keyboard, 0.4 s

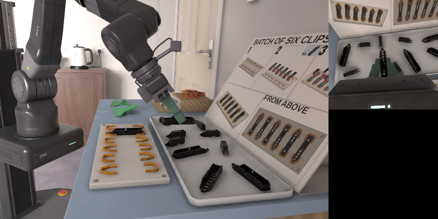R 43 154 549, 60 80 9, 15 0 -99, 18. Camera 214, 1 24 97, 100 -4 0

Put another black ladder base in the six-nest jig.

> a83 f1 w24 q1 x18
